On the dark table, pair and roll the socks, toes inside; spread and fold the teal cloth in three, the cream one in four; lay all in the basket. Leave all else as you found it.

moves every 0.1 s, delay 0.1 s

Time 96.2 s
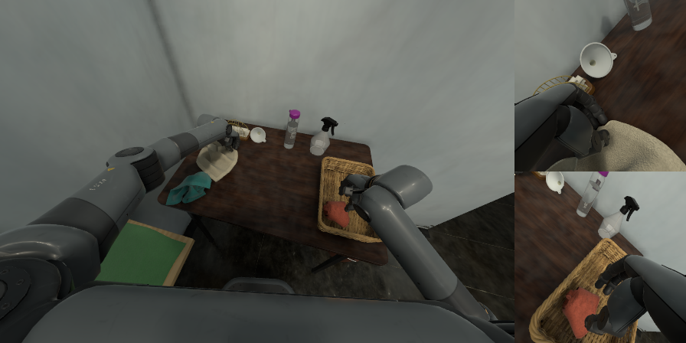C552 R571625320498599487519514597045t517516624i526578625m506577625r485578621e602604224 L464656410496600494446493416010t518463620i525438623m506434623r486436621e430577312 E503553

L497503497t500498500i500502500m500502500r500502500e495497500
L497503496i500502500e494497500
Li500502500r500502500
L498503497t500499500i500502500m500502500
Lt500499500i500502500
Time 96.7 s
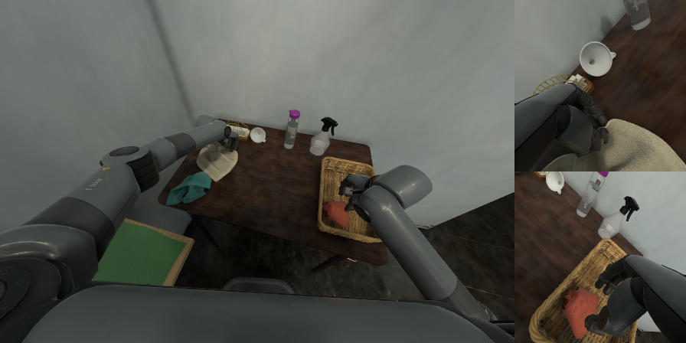C552 R571625320498599487519513597045t517516624i526578625m506577625r485578621e602604224 L464656409496600494446493416005t518460620i525440623m506437623r486439621e428576312 E503553

L498503498t500499500i500502500r500501500
L498501498t500498500i500502500m500502501r500502500
L498499497i500502500
L497494496t500498500i500502500m500502500r500502500
L496488495t500498500i500503500m500502500r500502500
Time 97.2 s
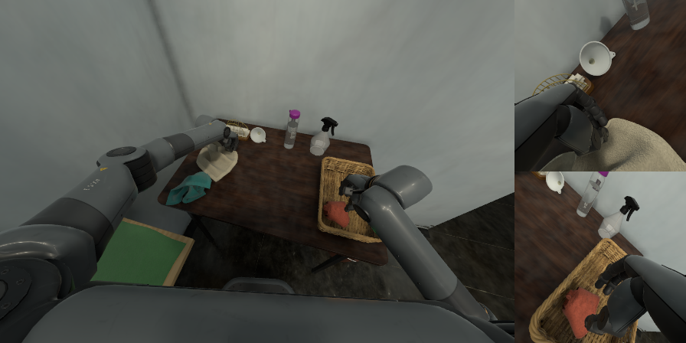C552 R571625320498599487519514597045t517516624i526578625m506577625r485578621e602604224 L463656408496600494446492416001t518458620i525442623m506439624r486441621e426576311 E503553

L496484495t500497499i500503499r500502500
L497485495i500504499m500502500r500502500
L498490497t501496499
L500496499
Lm500501500r500501500
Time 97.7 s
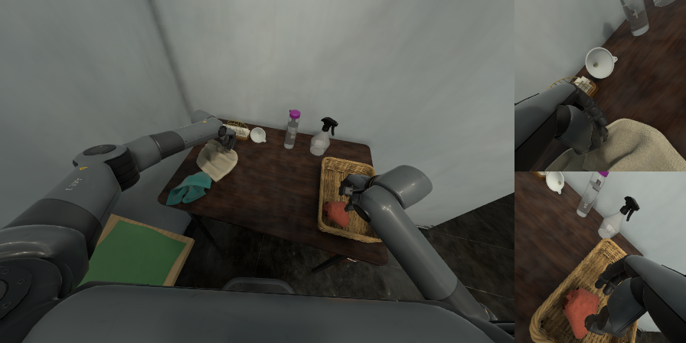C552 R571625320498599487519514597045t517516624i526578625m506577625r485578621e602604224 L462650405496600493446492416000t517458620i524443623m506442623r487444621e418573310 E503553

L500500500i500504499m500502500
Li500505499r500501500
R498500500 L499496499t500496499r500501500
R496500502500500501500 L498490498500501500500r500501500
R493500504501499502500 L497480495501501500500t501495499m500501500r500502500
R490500506501498503500 L496469491i500504499
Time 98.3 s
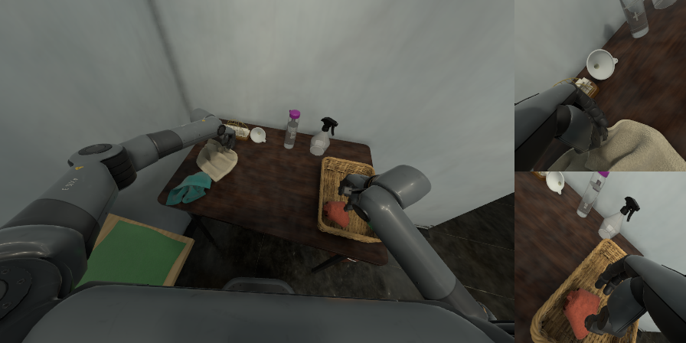C552 R570625320497599487519514597045t517516624i526578625m506577625r485578621e602605225 L461648405496600493445492417000t517456620i524445624m506444623r487446621e416572309 E503553

R486500508502498504500 L494459489501501499500t501496499m500501500
R484500510502498504500 L493453488502501498500t500507503i500499501m500500501r500502500e471476490
R484500510502497504500t500501500i500499500r500499500 L493452487502501499500t500503503i500502501m500503501r500505500
R484500510502497505500 L493452487501501499500i500503501r500501500
R484501510502497505500m500499500 L494450487501501499500t500501500i500501500m500501500
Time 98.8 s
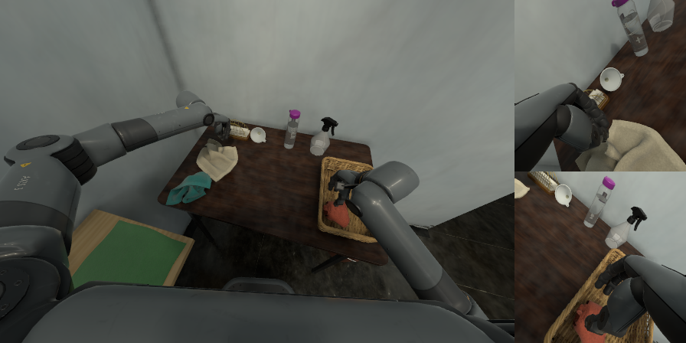C552 R562625325491599489514512598045t517516624i526577625m506577625r485578621e600607229 L458626399497600497444496417000t517460623i524445625m506445624r487449621e402561304 E503553

R486501508502498504500 L495459488501501499500t500494498i500505498m500502499
R493500504501499502500 L497478494t501488496i499507497m500504499
Lt501486495i499508497m500504498
Lt501496499i500503499m500501500
Lt501498500
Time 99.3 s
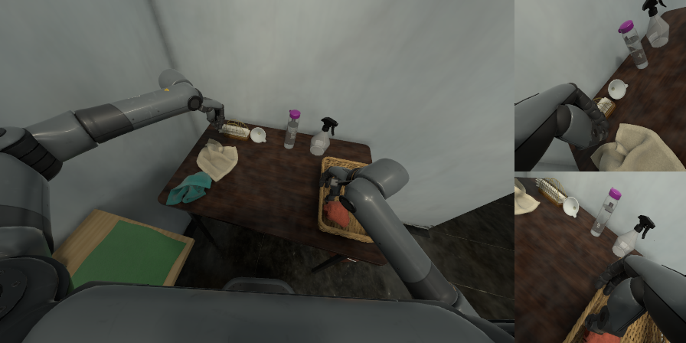C552 R557625329486599491510510599044t517517624i526577625m506576625r485577621e598609232 L456609395499600499443498418000t516457623i524447624m506448624r487449621e395554300 E503553

Li500503499
Lt500498499i500502499
L500502501t500499499m500500499
L501505502t500500499i500501500m500499500r500499500
L503511504t500506500i500495500m500494500r499493500
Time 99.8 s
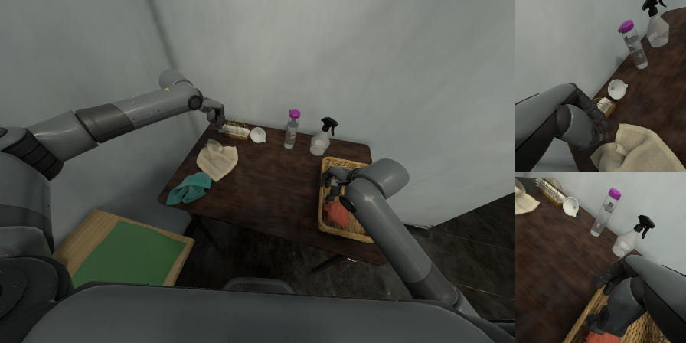C552 R557626329486599491510510599044t517517624i526577625m506576625r485577621e598609232 L456610395499600499443498418000t516458623i524447624m506448624r487449621e395555300 E503553

L505518507t500505501i500496500m500496501r500495500
L506523510500499500500t500507501i501494500m500494500r499493500
L506526512499499500500m500496500
L506528512t500506500i500495500m500494500r499494500
L507529511t500505500i500495500m500495500r500495500
